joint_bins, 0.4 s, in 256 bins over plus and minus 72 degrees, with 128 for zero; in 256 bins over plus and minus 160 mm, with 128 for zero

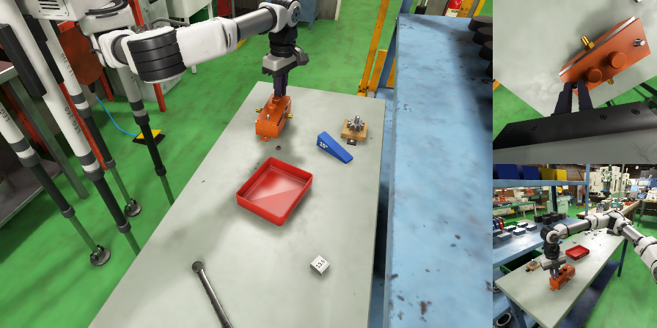R joints 45 104 -88 111 -76 87 95, 691 89 69, 0 -1 -100, -49 -87 1, 12. Torso joints 583. Base. Camera 820 -701 536, -21 69 -69, 96 26 -4

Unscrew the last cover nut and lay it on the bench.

128 121 133 128 123 135 45 19 128 128 128 128
